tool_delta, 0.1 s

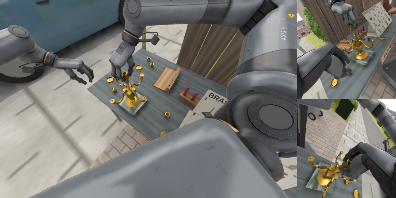R -102 332 321, -2 100 0, -73 -2 -68, 23, tips 17 28 124, 25 66 125, 6 67 125, -14 42 57. L -318 391 345, 27 95 -17, -90 19 -40, 17, tips 17 -30 124, 25 -63 125, 6 -63 125, -13 -40 67. Base. Head -23 59. Camera 591, 0 86 51, 100 0 0

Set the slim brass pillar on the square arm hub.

R500500509500500500485t501513497i499494498m500493498r500500500 L500500500t500500500i500500501m500500499r500500500 B500500500
